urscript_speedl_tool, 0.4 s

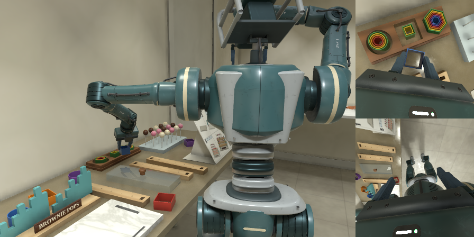R 286 25 1109, 0 100 0, 99 0 -17, 110. L -282 430 1325, -24 85 47, 89 -1 46, 45. Base. Camera 527, 0 21 98, 100 2 0

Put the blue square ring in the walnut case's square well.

speedl(in_tool([0.000, 0.000, 0.000, 0.00, 0.00, 0.00]), a=5) # right
rq_move(0) # right
speedl(in_tool([0.101, -0.034, 0.061, 0.39, 0.01, -0.60]), a=5) # left
rq_move(160) # left
set_base([0.000, 0.000, 0.000])
